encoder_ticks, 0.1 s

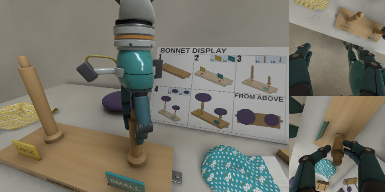R joints 117 33 -102 104 103 -62 70, 384 17 114, -3 1 -100, 95 31 -3, 28, tips 0 -23 145, 12 22 146, -12 22 146. L joints 9 132 18 111 -47 85 -60, 351 344 353, 0 0 -100, 1 -100 0, 126, tips 0 75 145, 12 -74 147, -12 -74 147. Torso joints 463. Base. Head 0 23. Camera 199 0 265, 92 0 -39, 0 -100 0
3375,2426,891,3233,3224,1341,2848,28,0,-23,145,12,22,146,-12,22,146,2152,3550,2253,3311,1510,3011,1371,126,0,75,145,12,-74,147,-12,-74,147,463,0,0,2048,2049,2313

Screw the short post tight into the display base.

3359,2430,910,3234,3206,1324,2552,30,0,-24,145,12,23,146,-12,22,146,2153,3549,2252,3311,1509,3012,1371,126,0,75,145,12,-74,147,-12,-74,147,462,0,0,2048,2050,2313
